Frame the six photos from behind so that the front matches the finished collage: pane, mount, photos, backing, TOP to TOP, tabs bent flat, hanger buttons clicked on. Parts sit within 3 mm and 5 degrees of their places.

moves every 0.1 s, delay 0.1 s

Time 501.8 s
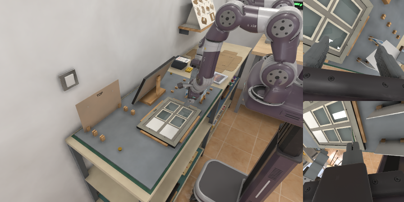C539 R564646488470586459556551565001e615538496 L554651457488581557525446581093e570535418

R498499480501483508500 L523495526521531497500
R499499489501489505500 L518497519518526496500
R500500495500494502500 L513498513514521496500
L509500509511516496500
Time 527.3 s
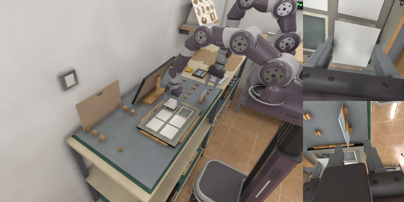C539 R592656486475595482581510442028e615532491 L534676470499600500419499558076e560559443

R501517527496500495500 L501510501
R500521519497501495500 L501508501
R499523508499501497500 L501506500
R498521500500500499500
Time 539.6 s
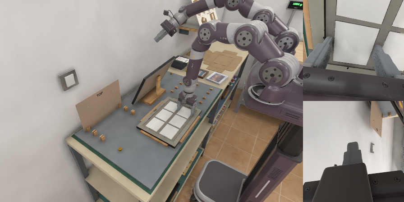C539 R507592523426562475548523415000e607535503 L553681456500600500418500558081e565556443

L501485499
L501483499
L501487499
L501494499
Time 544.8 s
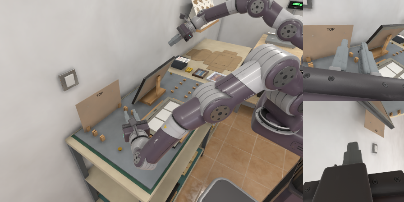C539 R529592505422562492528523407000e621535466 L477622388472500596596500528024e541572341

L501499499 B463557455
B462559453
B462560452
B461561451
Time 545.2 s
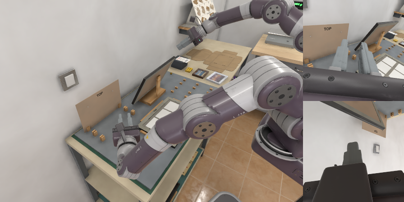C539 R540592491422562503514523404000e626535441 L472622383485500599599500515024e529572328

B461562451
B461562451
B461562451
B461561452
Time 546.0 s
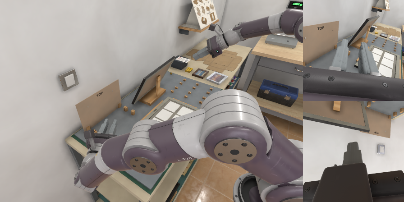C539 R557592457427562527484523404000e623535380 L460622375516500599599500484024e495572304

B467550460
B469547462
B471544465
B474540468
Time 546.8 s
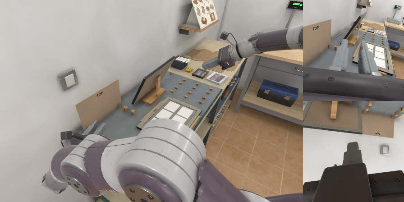C539 R562592434433562540466523409000e613535347 L451622372535500594594500465024e474572296

B488518485
B491513489
B494508494
B498504497
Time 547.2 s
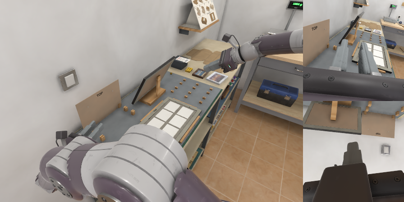C539 R562592429435562543463523410000e610535339 L449622371538500592592500462024e468571294

B500506496
B499515492
B498527487
B498538481
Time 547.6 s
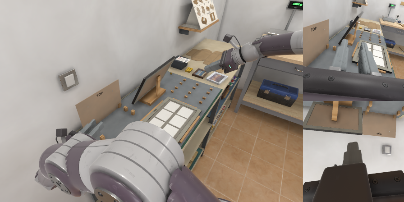C539 R563593429435562544461523411000e607535338 L448622373540500592592500460024e465572295

R493498496501500499500 B498547477
B498553473
R499499500 B498557471
B498559470
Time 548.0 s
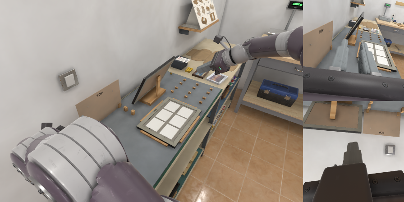C539 R553592427439562549455524414000e593534333 L435622380547500588588500453024e449572300

B498558470
B498555472
B498549475
B498542478
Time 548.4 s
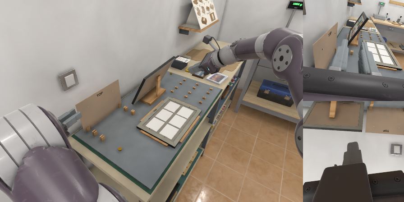C539 R542592426444562555447524419000e572535328 L420622391555500584584500445024e424571311

B498534483
B499524488
B499512494
hold
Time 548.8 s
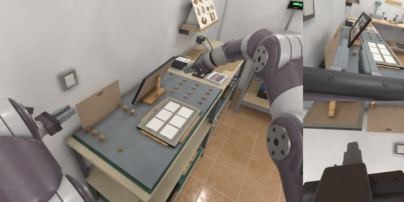C539 R539592426446562557444524421000e565535327 L415622395558500581581500442024e417571316

hold
hold
hold
hold
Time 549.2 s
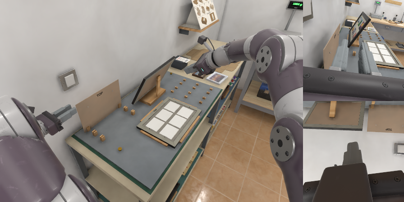C539 R540592426446562557443523421000e564534327 L416622395558500581581500442024e416571316

R499500499 L499500499
R501503498e501505501 L501502499e500504501
R503509498e500511501 L503507498e500510501
R503515498e500518501 L502514498e500517501
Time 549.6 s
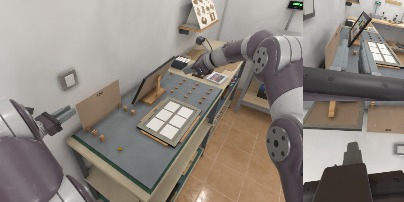C539 R539594426446562557444524421000e564535327 L415623395558500581581500442024e416572316

R502520498e500522501 L501520499e500523501
R500525499e500525502 L500525499e500527501
R500523499e500523502 L500523499e500524501
R501519498e500521501 L501519499e500521501
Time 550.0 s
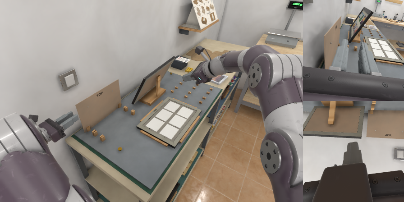C539 R539604426446562557444523421000e564544328 L416633395558500581581500442024e416581316

R501518498e500521500 L502517499e500520501
R501519498e500522501 L502518498e500521501
R501518498e500521501 L501518498e500520501
R501518499e500521501 L500518499e500520501
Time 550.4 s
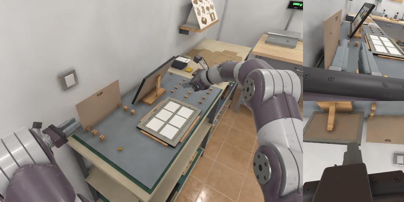C539 R539614426446562557444524421000e564554328 L416643395558500581581500442024e416592316

R501518499e500521501 L500518499e500521501
R501517498e500520500 L501517499e500519501
R501518498e500521500 L501517499e500519501
R501519498e500522501 L501518499e500521500
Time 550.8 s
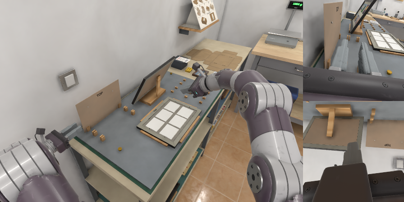C539 R539622426446562557444524421000e564563327 L416651395558500581581500442024e416601316

R501520498e500522501 L501520498e500522500
R501518499e500522501 L501518498e500521500
R501514499e500520500 L501514499e501517500
R501508498e500514499 L501508499e501511500
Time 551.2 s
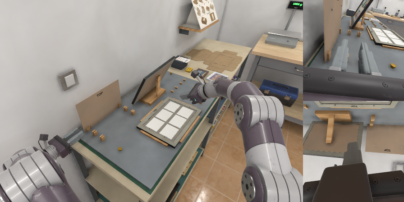C539 R539630426446562557444524421000e564570328 L416659395558500581581500442024e416608316

hold
hold
hold
hold
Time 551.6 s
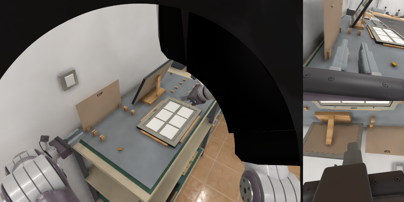C539 R539631426446562557444524421000e564573327 L416660395558500581581500442024e416610316

hold
L496499505500500500532
L491498512
L483498520
L479499527
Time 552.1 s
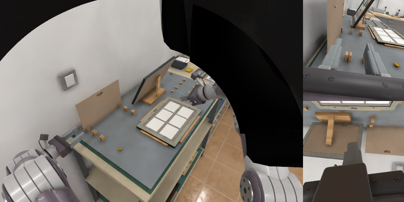C539 R539631426446562557444524421000e564573327 L414660398558500581581500442056e415612317

L483499530500500500500
L492498530
L503498526
L510498522
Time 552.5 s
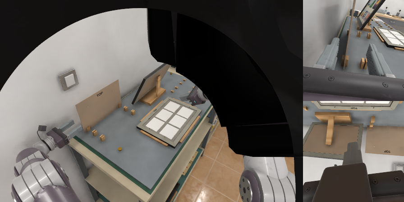C539 R539631426446562557444524421000e564573327 L407660412559500581581499441056e414623324

L512498517
L510499512
L506499506
hold
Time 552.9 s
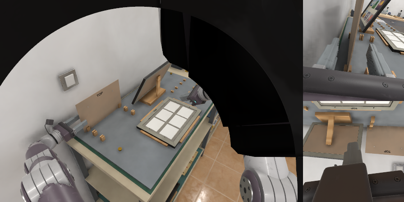C539 R539631426446562557444524421000e564573327 L411660419559500581581500441056e416625327

L501498499
hold
L501498499500501501460
L501499499500501501460
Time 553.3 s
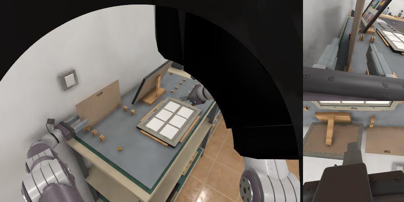C539 R539631426446562557444524421000e564573327 L411660419559500581581500441055e416625327

L501499498500500500460
hold
L501497498
L501491498
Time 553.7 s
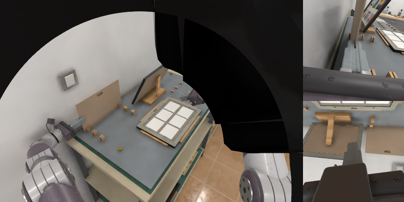C539 R539631426446562557444524421000e564573327 L411660419559501581581500441002e416625327

L501484498
L499478495
L496476490
L490477482
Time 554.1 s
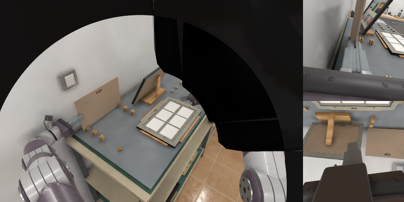C539 R539631426446562557444524421000e564573327 L410654418559501581581500441002e416620327

L486481477
L486485479
L490489484
L495494491
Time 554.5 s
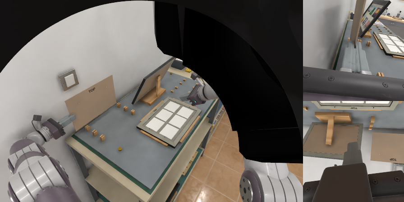C539 R539631426446562557444524421000e564573327 L404647410559501581581500441002e413612322

hold
hold
L501498498
L502497497502500499500
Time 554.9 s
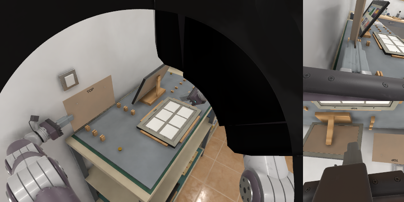C539 R539631426446562557444524421000e564573327 L404646409559501581581500441002e412611321

L508497493
L517498488
L529498479499500499500
L540497471
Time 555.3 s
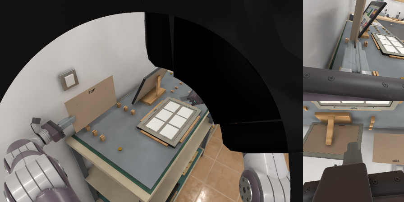C539 R539631426446562557444524421000e564573327 L408646406558500581581500442002e414608320

L546497467498501496500
L548498467495502492500
L547500468493502489500
L547501468491501486500
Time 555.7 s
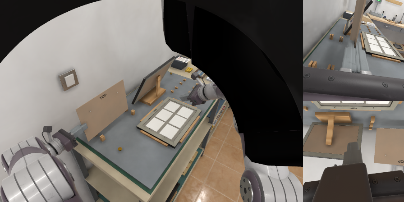C539 R539631426446562557444524421000e564573327 L427646392558500582581490442002e423594313

L547501470489501483500
L546501472487502481500
L543502476486502479500
L539503480486501478500
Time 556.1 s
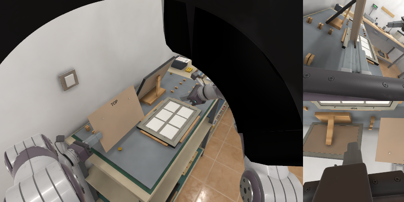C539 R539631426446562557444524421000e564573327 L447647380558501581575459447002e432586309

L535504484486501478500
L533504487486501479500
L531504490485501480500
L529504493485500480500
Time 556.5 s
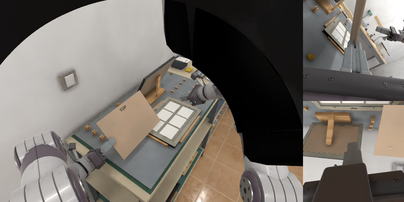C539 R539631426446562557444524421000e564573327 L461649374558500581556428460002e438584309

L528504497485500480500
L528504500485500480500
L528504504484500481500
L529505509483500482500
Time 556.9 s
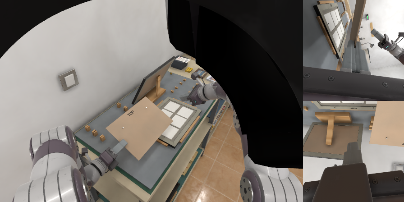C539 R539631426446562557444524421000e564573327 L474652374558503581531407481002e444583313

L532505517484499483500
L534506524485499486500
L535507532488499491500
L535507538492499497500
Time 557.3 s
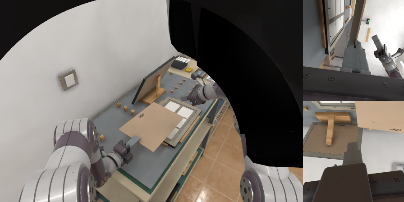C539 R539631426446562557444524421000e564573327 L488655383558510581509401505002e454582320

L533506541496500500500
L532505542498501502500
L530506542498500502500
L528506540
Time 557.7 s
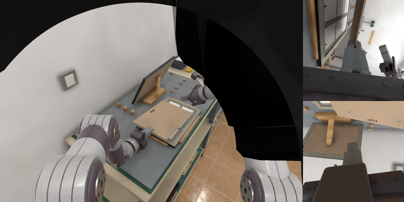C539 R539631426446562557443524421000e564573327 L503658401558516580509401513002e466585327

L521504531
L513502520
L505500509
L501498502
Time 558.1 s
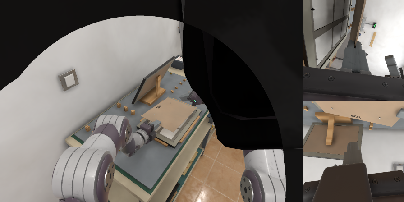C539 R539631426446562557443524421000e564573327 L511661414558517580509401514002e472591333

hold
hold
hold
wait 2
L500498500
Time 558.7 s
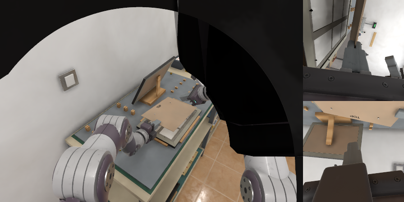C539 R539631426446562557444524421000e564573327 L511661414558517580510401514002e472591333

hold
hold
hold
L502503500501500501500
L503508501
